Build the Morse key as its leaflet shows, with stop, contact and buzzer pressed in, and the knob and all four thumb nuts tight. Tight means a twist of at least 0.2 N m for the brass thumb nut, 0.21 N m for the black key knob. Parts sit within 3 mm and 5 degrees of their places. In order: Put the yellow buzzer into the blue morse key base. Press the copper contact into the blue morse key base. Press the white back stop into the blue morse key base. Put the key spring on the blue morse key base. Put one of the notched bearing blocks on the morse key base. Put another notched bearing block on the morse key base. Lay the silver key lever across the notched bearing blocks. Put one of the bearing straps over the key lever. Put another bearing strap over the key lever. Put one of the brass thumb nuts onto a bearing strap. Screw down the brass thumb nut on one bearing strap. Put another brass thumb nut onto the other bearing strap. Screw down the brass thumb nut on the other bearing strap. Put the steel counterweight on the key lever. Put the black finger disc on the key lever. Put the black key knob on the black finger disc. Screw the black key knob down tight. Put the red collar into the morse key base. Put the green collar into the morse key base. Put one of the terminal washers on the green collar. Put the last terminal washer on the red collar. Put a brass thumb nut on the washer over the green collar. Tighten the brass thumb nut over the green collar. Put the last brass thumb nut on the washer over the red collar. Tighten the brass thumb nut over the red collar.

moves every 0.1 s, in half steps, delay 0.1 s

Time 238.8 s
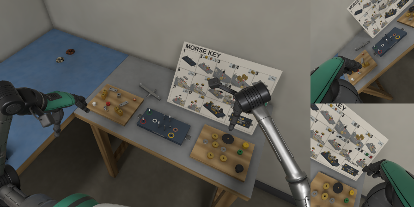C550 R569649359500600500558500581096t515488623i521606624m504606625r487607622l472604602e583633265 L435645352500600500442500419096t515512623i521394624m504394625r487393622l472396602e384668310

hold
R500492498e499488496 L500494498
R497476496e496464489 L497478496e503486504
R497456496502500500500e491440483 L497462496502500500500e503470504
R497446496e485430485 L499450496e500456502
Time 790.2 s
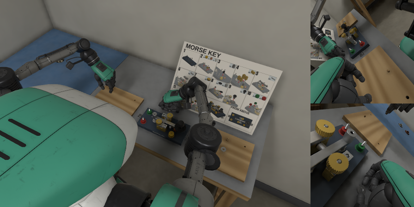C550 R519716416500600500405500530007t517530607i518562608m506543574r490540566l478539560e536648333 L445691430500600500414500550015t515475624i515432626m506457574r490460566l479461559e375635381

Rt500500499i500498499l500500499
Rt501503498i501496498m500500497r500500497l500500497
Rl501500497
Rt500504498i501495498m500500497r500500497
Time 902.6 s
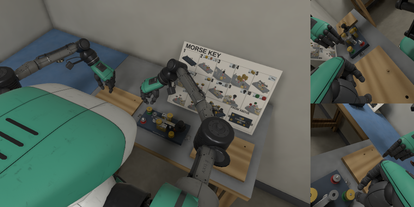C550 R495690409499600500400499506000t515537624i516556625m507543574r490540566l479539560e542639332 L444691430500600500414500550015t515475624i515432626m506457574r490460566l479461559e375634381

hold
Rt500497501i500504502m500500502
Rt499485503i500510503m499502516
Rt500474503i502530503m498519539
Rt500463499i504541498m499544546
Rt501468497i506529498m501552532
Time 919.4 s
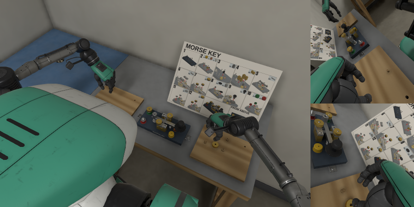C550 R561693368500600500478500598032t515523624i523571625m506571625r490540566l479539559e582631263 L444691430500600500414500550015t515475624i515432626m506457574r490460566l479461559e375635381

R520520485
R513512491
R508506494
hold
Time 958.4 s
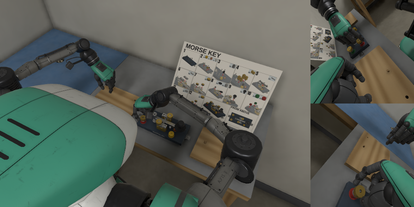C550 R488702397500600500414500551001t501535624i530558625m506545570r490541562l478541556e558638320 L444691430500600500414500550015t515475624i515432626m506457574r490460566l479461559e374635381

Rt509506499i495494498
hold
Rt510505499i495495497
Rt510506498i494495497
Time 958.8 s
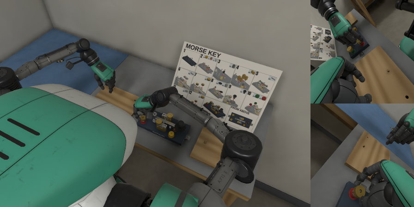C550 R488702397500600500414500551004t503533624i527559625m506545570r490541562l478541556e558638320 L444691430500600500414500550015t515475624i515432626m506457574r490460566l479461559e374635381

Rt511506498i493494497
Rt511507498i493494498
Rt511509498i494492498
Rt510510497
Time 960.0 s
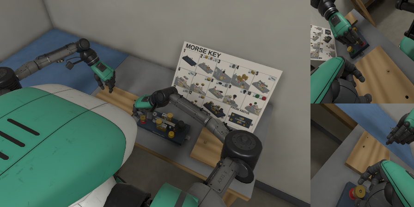C550 R488702397500600500414500551013t505527624i526566626m506545570r490541562l478541556e558638320 L444691430500600500414500550015t515475624i515432626m506457574r490460566l479461559e374635381

Rt496509500i504492499
Rt504510499i497491498
Rt508510499i494490498
R500500500t509506499i495493498
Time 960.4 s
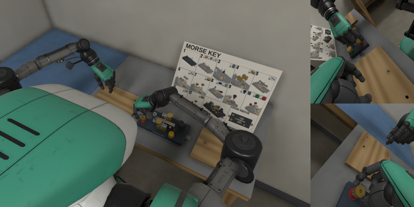C550 R488702397500600500414500551001t501535624i529558625m506545570r490541562l478541556e558638320 L444691430500600500414500550015t515475624i515432626m506457574r490460566l479461559e374635381

Rt509505500i496494498
Rt509505499i495494497
Rt510506498i494494497
Rt511506498i494494497
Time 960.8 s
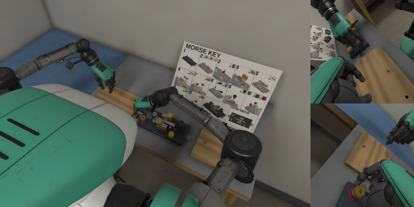C550 R488702397500600500414500551005t504532624i525560625m506545570r490541562l478541556e558638320 L444691430500600500414500550015t515475624i515432626m506457574r490460566l479461559e374635381

Rt512507498i494494497
Rt511509497i494493497
Rt510510497i495492497
Rt508511497
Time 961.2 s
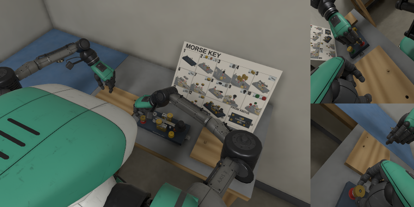C550 R488702397500600500414500551010t513529624i517563625m506545570r490541562l478541556e558639320 L444691430500600500414500550015t515475624i515432626m506457574r490460566l479461559e374635381

Rt504500500i498501500
Rt503497499i499504500
Rt502496499i499505500
Rt498497500i502503500
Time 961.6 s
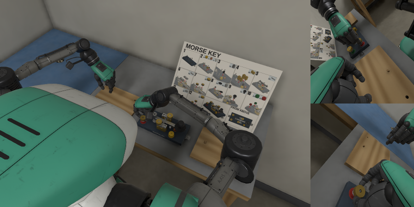C550 R488702397500600500414500551015t517526624i515567625m507545570r490541562l478541556e558638320 L444691430500600500414500550015t515475624i515432626m506457574r490460566l479461559e374635381

Rt490500500i508500500
Rt485505500i514496500
Rt485508500i513493500
Rt492508500i507492500
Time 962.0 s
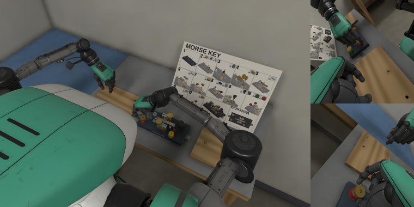C550 R488702397500600500414500551011t502529624i529565625m506545570r490541562l478541556e558638320 L444691430500600500414500550015t515475624i515432626m506457574r490460566l479461559e374635381

Rt501509500i499491499
Rt508510499i495490498
Rt508510499i494491497
Rt509506500i496494498
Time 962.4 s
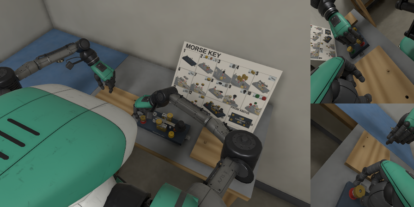C550 R488702397500600500414500551001t501535624i529558625m506545570r490541562l478541556e558638320 L444691430500600500414500550015t515475624i515432626m506457574r490460566l479461559e374635381

Rt509505499i495494497
Rt510505499
Rt511506498i494494497
Rt511506498i493494497
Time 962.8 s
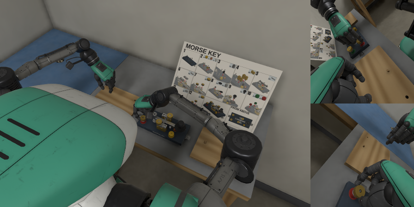C550 R488702397500600500414500551005t505532624i525560625m506545570r490541562l478541556e558638320 L444691430500600500414500550015t515475624i515432626m506457574r490460566l479461559e374635381

Rt512507497i493493497
Rt511509497i494492497
Rt509510497
Rt507511497
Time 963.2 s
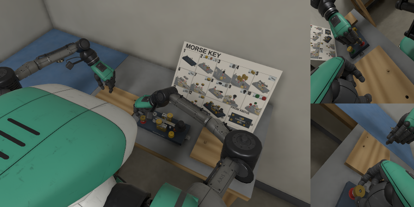C550 R488702397500600500414500551010t514529624i516563625m506545570r490541562l478541556e558639320 L444691430500600500414500550015t515475624i515432626m506457574r490460566l479461559e374635381

Rt503498500i499503500
Rt502496500i499505500
Rt500496500i500505500
Rt493498500i506502500
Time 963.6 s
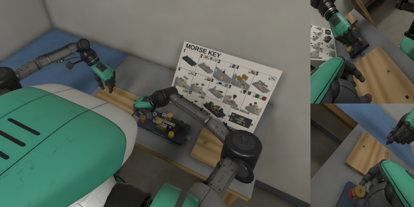C550 R488702397500600500414500551016t516525624i515568625m507545570r490541562l478541556e558638320 L444691430500600500414500550015t515475624i515432626m506457574r490460566l479461559e374635381

Rt487503500i512497500
Rt484507500i514493500
Rt490508500i510492500
Rt498509499i503492499
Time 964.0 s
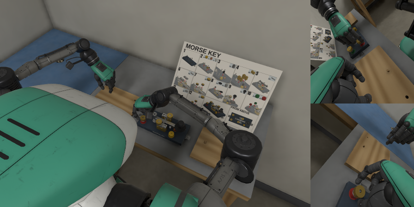C550 R488702397500600500414500551008t500530624i531562625m506545570r490541562l478541556e558638320 L444691430500600500414500550015t515475624i515432626m506457574r490460566l479461559e374635381

Rt505510499i496491498
Rt508510499i494490498
Rt509506500i495493499
Ri495494498
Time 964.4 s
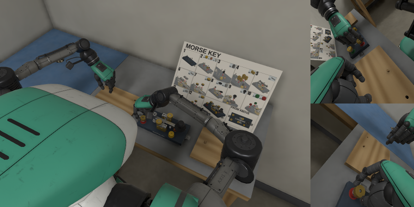C550 R488702397500600500414500551001t501534624i529558625m506545570r490541562l478541556e558638320 L444691430500600500414500550015t515475624i515432626m506457574r490460566l479461559e374635381

Rt510506499i495495497
Rt510506498i494495497
Rt511507498i494494497
Rt511507497i493493497
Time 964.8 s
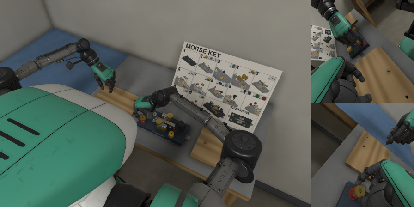C550 R488702397500600500414500551007t506531624i524561625m506545570r490541562l478541556e558638320 L444691430500600500414500550015t515475624i515432626m506457574r490460566l479461559e374635381

Rt511508497i494493497
Rt510510497i495492497
Rt508511497
Rt504500500i498501500
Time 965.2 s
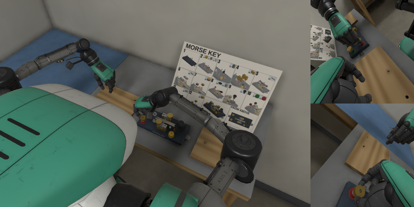C550 R488702397500600500414500551010t515529624i516564625m506545570r490541562l478541556e558639320 L444691430500600500414500550015t515475624i515432626m506457574r490460566l479461559e374635381

Rt502497499i499504500
Rt501496500i499505500
Rt496498500i503503500
Rt489501500i510500500
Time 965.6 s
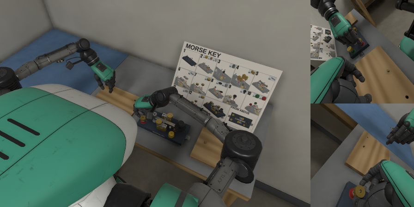C550 R488702397500600500414500551016t515525624i516568625m507545570r490541562l478541556e558638320 L444691430500600500414500550015t515475624i515432626m506457574r490460566l479461559e374635381

Rt485505500i515495500
Rt486507500i513493500
Rt494508500i505492500
Rt503510499i498491498
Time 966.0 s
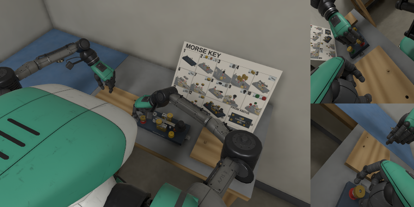C550 R488702397500600500414500551007t499531624i531561625m506545570r490541562l478541556e558638320 L444691430500600500414500550015t515475624i515432626m506457574r490460566l479461559e374635381

Rt508511499i494489498
Rt509507500i495493498
hold
Rt509506499i495494497
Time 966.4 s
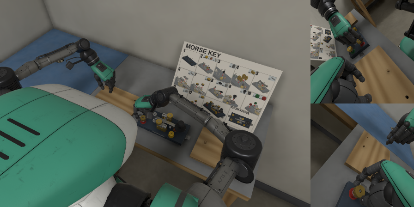C550 R488702397500600500414500551002t502534625i528558625m506545570r490541562l478541556e558638320 L444691430500600500414500550015t515475624i515432626m506457574r490460566l479461559e374635381

Rt510506498i494494497
Rt511506498i494494497
Rt511507497i493494497
Rt511508497i494493497
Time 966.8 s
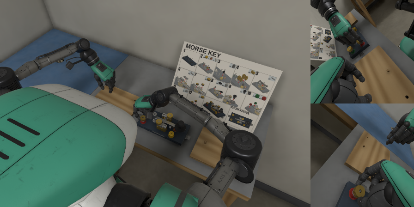C550 R488702397500600500414500551008t507530624i522562625m506545570r490541562l478541556e558638320 L444691430500600500414500550015t515475624i515432626m506457574r490460566l479461559e374635381

Rt511509497i495492497
Rt509510497
Rt505500500i498501500
Rt503498500i498503500
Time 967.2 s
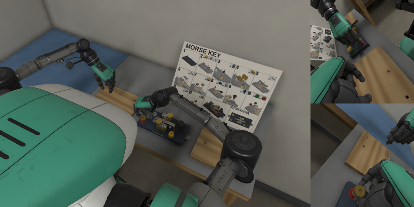C550 R488702397500600500414500551011t515528624i516564625m506545570r490541562l478541556e558639320 L444691430500600500414500550015t515475624i515432626m506457574r490460566l479461559e374635381

Rt502496500i498505500
R499500498t499497500i501504500
Rt492499500i508501500
Rt485504500i513496500
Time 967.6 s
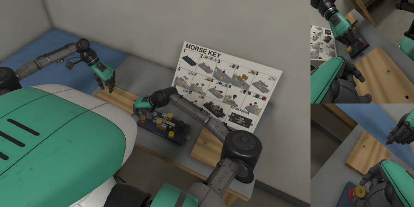C550 R488702397500600500414500551017t514524624i518569625m506545570r490541562l478541556e558639320 L444691430500600500414500550015t515475624i515432626m506457574r490460566l479461559e374635381

Rt485508500i514493500
Rt491509500i508492500
Rt500509499i501492499
Rt506510499i495490498
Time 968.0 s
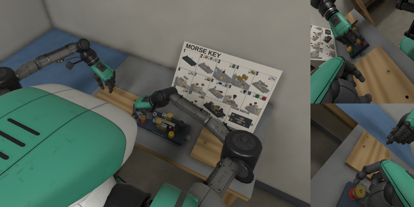C550 R488702397500600500414500551004t500533624i531560625m506545570r490541562l478541556e558639320 L444691430500600500414500550015t515475624i515432626m506457574r490460566l479461559e374635381

Rt508510498i494490497
Rt509506500i495494498
hold
Rt510506499i495495497
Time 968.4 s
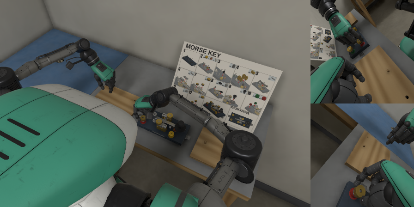C550 R488702397500600500414500551003t502533624i527559625m506545570r490541562l478541556e558639320 L444691430500600500414500550015t515475624i515432626m506457574r490460566l479461559e374635381

Rt511506498i494494497
Rt512507497i494494497
Rt512508497i494493497
Rt511509497i494492497
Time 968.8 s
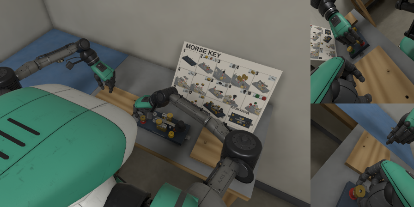C550 R488703397500600500414500551009t509529624i521562625m506545570r490541562l478541556e558639320 L444691430500600500414500550015t515475624i515432626m506457574r490460566l479461559e374635381

Rt509510497
Rt508511497
Rt503499500i498502500
Rt502496500i498505500
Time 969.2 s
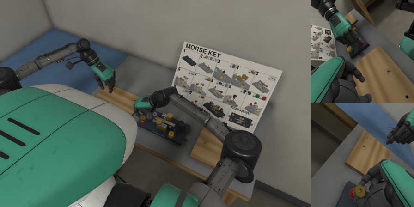C550 R488703397500600500414500551011t515528624i516564625m506545570r490541562l478541556e558639320 L444691430500600500414500550015t515475624i515432626m506457574r490460566l479461559e374635381

Ri499505500
Rt495498500i505503500
Rt488502500i512499500
Rt484506500i514494500
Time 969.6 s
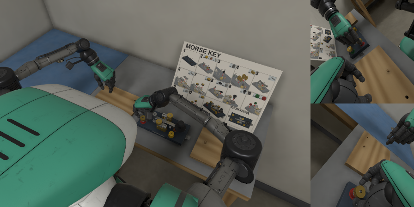C550 R488702397500600500414500551016t510525624i521568625m506545570r490541562l478541556e558639320 L444691430500600500414500550015t515475624i515432626m506457574r490460566l479461559e374635381

Rt488509500i511492500
Rt496509499i504492499
Rt504510499i497491498
Rt508510499i494490498
